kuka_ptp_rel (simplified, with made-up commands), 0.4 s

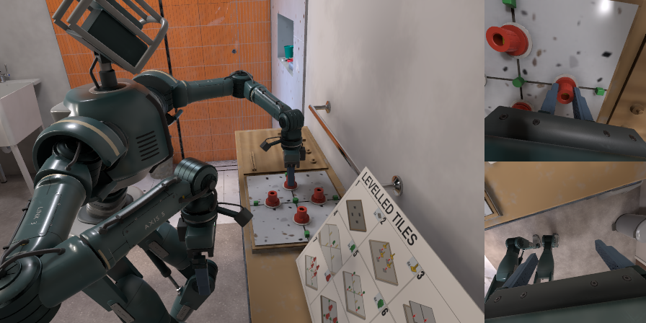R joints 64 75 -59 134 90 -99 48, 319 -286 129, -1 0 -100, 16 -99 0, 110. L joints 88 43 -98 97 87 -80 -120, 478 198 52, 0 0 -100, -9 100 0, 27. Torso joints 369. Base. Camera 494 -786 635, -16 87 -46, 99 15 -5

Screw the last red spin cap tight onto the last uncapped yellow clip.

R: PTP_REL {A1 -0.03, A2 0.05, A3 0.00, A4 0.05, A5 -0.02, A6 0.05, A7 0.00}
L: PTP_REL {A1 0.58, A2 -0.08, A3 -0.82, A4 0.00, A5 0.63, A6 0.43, A7 -9.88}
L: GRIP(17.4)
